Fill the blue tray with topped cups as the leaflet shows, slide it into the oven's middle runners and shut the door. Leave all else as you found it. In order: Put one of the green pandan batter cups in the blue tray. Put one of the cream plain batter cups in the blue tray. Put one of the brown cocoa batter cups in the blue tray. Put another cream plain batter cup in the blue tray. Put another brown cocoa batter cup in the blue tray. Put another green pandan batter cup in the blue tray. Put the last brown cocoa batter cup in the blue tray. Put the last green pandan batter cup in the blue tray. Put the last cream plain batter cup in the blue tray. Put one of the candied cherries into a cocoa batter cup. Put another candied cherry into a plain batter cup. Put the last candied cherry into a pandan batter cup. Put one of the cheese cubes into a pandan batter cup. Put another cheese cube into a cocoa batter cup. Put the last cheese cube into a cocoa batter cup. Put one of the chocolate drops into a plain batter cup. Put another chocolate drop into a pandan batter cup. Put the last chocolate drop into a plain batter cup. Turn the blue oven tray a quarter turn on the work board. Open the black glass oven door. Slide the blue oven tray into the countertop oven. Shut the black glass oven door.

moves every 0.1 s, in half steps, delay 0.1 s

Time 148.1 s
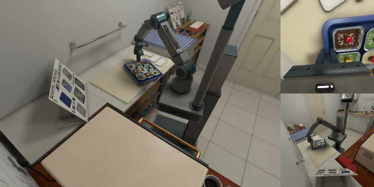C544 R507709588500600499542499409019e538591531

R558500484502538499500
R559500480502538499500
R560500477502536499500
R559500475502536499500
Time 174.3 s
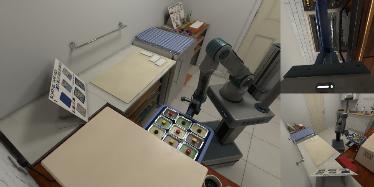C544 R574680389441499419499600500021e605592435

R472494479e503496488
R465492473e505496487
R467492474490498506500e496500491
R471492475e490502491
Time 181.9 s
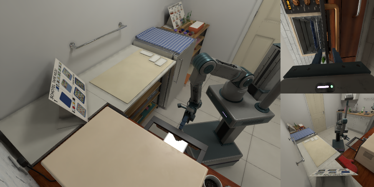C544 R572709392442509419505600508035e590620431

R476534464e496528483
R471518458e502508484
R469508456e506500483
R472504463e506496485
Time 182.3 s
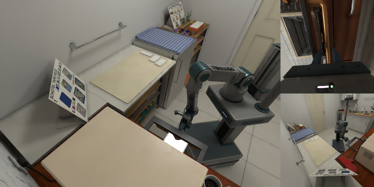C544 R566717383442509419505600508035e590624428

R478502470e505498487
R488502483
hold
hold
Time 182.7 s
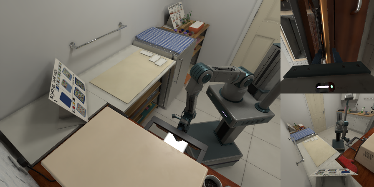C544 R563717379442509419505600508035e590624426

R500498502500500500478
hold
hold
hold
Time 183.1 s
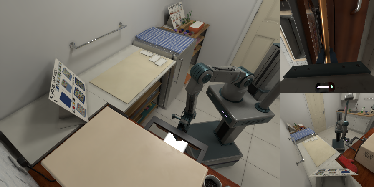C544 R563717379442510419506600508016e590624426

R500500500500500500496
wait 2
R501476502
R501448502
R500418502
R497402497500498502507e545406510
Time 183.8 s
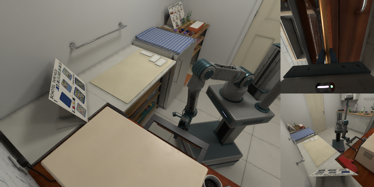C544 R563708380442511420507599509016e593614428

R491394488500498502506
R486394482500500502500
R479396475
R475398467
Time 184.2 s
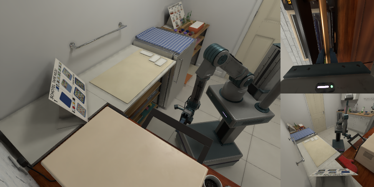C544 R561684376442511419507599509016e606593431

R470402460
R465406455
R461414448e549458499
R458420443497500503500
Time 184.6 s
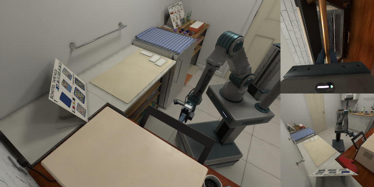C544 R555667367442511419506599509016e618581433

R453428438
R452434433
R452444433
R455456438
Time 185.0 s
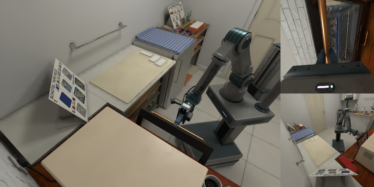C544 R545654353442511419506599509016e622578432

R462468450
R472478461
R476482470
R480486473
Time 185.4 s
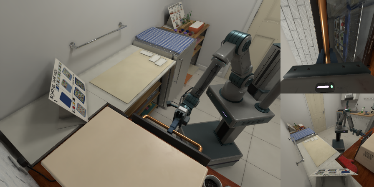C544 R538649344442511419506599509016e621580429

R483488478
R488490483
R489492485
R491494488
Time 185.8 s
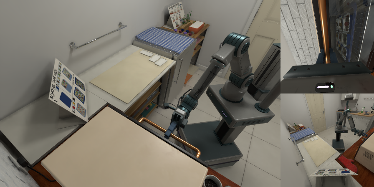C544 R535647340442511419506599509016e620582428

R492494490
hold
hold
R498502500500500500500
hold
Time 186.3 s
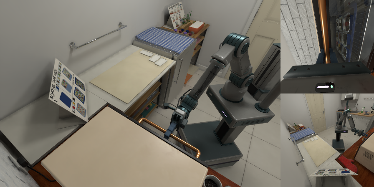C544 R535647340442511419506599509016e619582428

hold
hold
R500500500
hold
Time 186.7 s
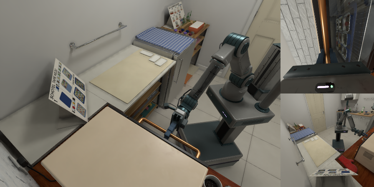C544 R535647340442511419506599508016e619582428

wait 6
R500500500500500500520
hold
hold
hold
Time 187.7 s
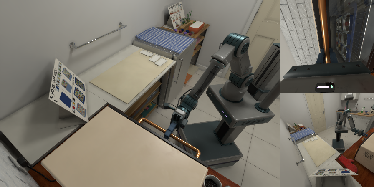C544 R535647340442511419506599508019e619582428

hold
hold
R501500502
R509494514
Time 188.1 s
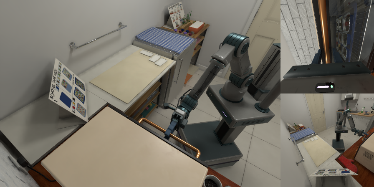C544 R535647340442511419506599508036e620582428

R520488529500500502500
R535486551
R548490569
R556490579
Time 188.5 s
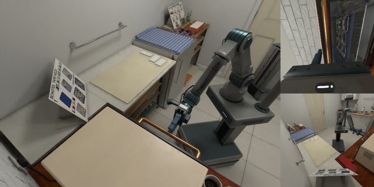C544 R542645350442510419505600508036e625576433

R558490579
R555490574
R548490569
R537492552
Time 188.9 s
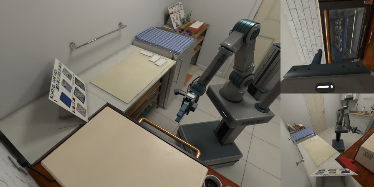C544 R554643366442510419505600509036e634568442

R527496535
R512498517
R503500507
hold
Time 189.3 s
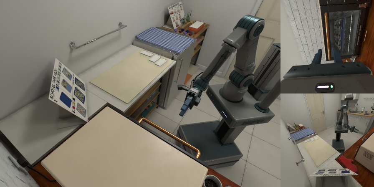C544 R557642371442510419505600509036e637567444

hold
hold
hold
hold
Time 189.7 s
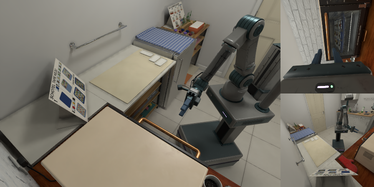C544 R557643371442510419505599509036e637567444

hold
hold
hold
hold
